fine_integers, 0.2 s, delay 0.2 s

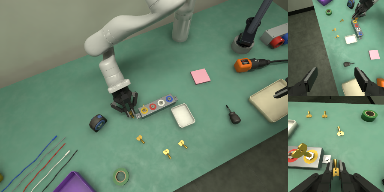R 608 -346 28, 36 53 -77, 83 -55 0, 13. L 507 109 309, 23 -33 -92, -81 -58 0, 85. Camera 814 -117 728, -38 -26 -89, -47 88 -6
60841,-34551,2786,-23670,-12752,-8581,1304,50707,10905,30898,25845,-13240,5373,8540

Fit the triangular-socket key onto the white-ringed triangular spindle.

60414,-35124,3691,-23294,-12484,-9032,4208,50706,10904,30899,25848,-13241,5371,8540
